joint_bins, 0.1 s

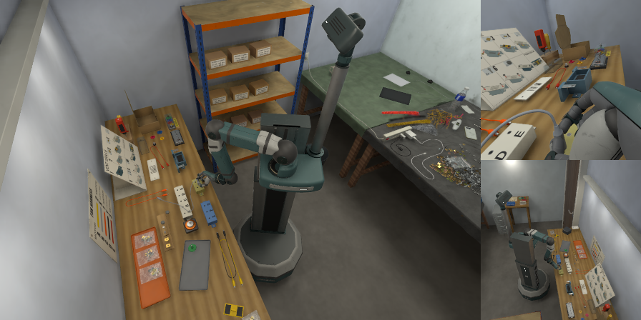R joints 104 77 120 -82 64, -24 -478 68, 37 -73 -57, -87 -49 6, 2, tips 18 34 106, 18 57 108, 7 45 62. Torso joints 794. Base. Camera 866 -132 1311, -66 -6 -75, -9 100 0

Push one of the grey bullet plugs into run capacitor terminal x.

128 130 125 128 128 0 128 128 128 128 128 128 128 128 128 128 128 128 128
